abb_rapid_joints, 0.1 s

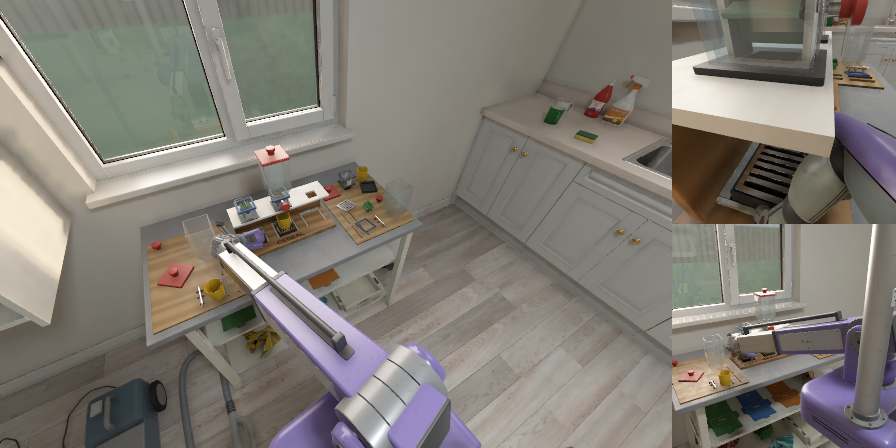R joints -8 73 226 -55 -62 142, 835 -34 37, 61 -11 -79, -15 -99 2, 46, tips 15 3 122, 16 97 121, 7 33 70, -8 29 64, -17 31 56. Torso joints 692. Base. Camera 23 124 874, 58 -41 -71, -58 -82 0
MoveAbsJ [-8.4,72.9,225.9,-55.5,-62.5,142.4], vmax, fine, tool0;
g_MoveTo 46.3;
Set_thumb [15.4,3.5,122.1];
Set_index [15.8,96.7,120.7];
Set_middle [6.6,32.9,70.3];
Set_ring [-8.4,28.7,64.2];
Set_little [-17.4,31.2,56.1];
Set_torso [691.5];
Set_base [0.0,0.0,0.0];

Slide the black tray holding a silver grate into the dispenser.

MoveAbsJ [-8.4,72.9,226.3,-55.5,-62.5,142.4], vmax, fine, tool0;
g_MoveTo 51.0;
Set_thumb [14.5,-1.7,122.1];
Set_index [15.8,100.8,119.6];
Set_middle [6.6,32.5,70.5];
Set_ring [-9.0,28.8,63.8];
Set_little [-16.5,30.9,57.3];
Set_base [0.1,0.0,0.0];
